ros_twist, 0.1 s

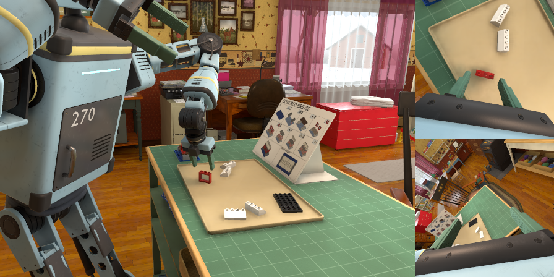R 457 -254 511, 74 39 -54, 20 -90 -39, 110. L 309 331 78, 6 40 -91, 99 -16 -1, 62. Base. Camera 692 -797 501, -30 92 -26, 95 31 0

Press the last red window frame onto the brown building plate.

right_twist: {linear: {x: 0.000, y: 0.000, z: 0.000}, angular: {x: 0.00, y: 0.00, z: 0.00}}
right_gripper: {position: 0.110}
left_twist: {linear: {x: 0.000, y: 0.000, z: 0.000}, angular: {x: 0.00, y: 0.00, z: 0.00}}
left_gripper: {position: 0.062}
cmd_vel: {linear: {x: 0.000, y: 0.000}, angular: {z: 0.00}}
